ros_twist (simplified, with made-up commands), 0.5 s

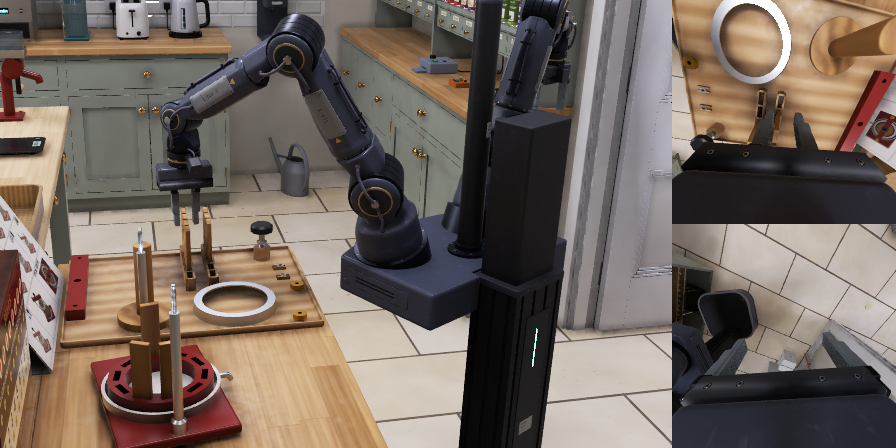R 183 -567 1166, 0 0 -100, 0 -100 0, 110. L 371 455 1038, -1 0 -100, 41 91 -1, 28. Base. Camera -1118 1427 1704, 68 -64 -36, -68 -73 3

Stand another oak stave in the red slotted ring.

right_twist: {linear: {x: 0.001, y: 0.000, z: 0.000}, angular: {x: 0.00, y: 0.00, z: 0.00}}
right_gripper: {position: 0.110}
left_twist: {linear: {x: 0.096, y: -0.065, z: -0.041}, angular: {x: 0.01, y: 0.01, z: -0.16}}
left_gripper: {position: 0.028}
cmd_vel: {linear: {x: 0.000, y: 0.000}, angular: {z: 0.000}}
